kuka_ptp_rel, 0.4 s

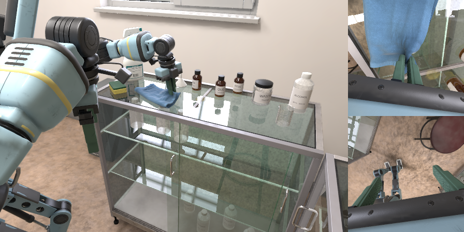R joints 158 65 -87 116 -56 115 -120, 360 -319 1149, 0 1 -100, 0 -100 -1, 110. L joints 129 15 -88 54 90 -92 152, 679 138 1009, 15 -1 -99, 91 39 14, 8. Torso joints 376. Camera 406 -809 1453, 25 83 -50, 96 -28 0

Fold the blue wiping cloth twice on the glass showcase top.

L: PTP_REL {A1 -1.20, A2 -0.14, A3 -0.09, A4 -0.47, A5 -0.71, A6 1.02, A7 -0.35}
L: GRIP(13.6)
